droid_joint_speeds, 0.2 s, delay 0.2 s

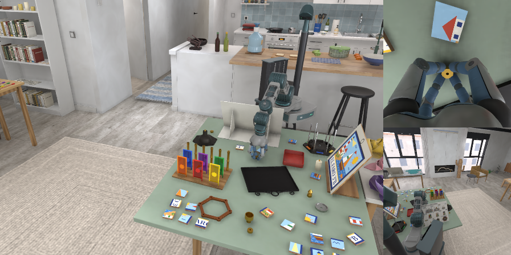R joints 71 -9 48 84 0 47 -48, 325 -561 818, 0 0 -100, 97 -25 0, 19, tips 0 -18 157, 19 0 157, 0 20 157, -19 0 157. Torso joints 586. Base. Camera 1449 -1685 1801, -77 45 -45, 50 86 0

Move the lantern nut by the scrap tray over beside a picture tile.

[0.00, 0.00, 0.00, 0.00, 0.00, 0.00, 0.00, 0.83, 0.000, -0.020, 0.001, 0.028, 0.000, 0.002, 0.000, 0.027, 0.001, -0.028, 0.000, 0.002, 0.000, 0.000, 0.000, 0.00]
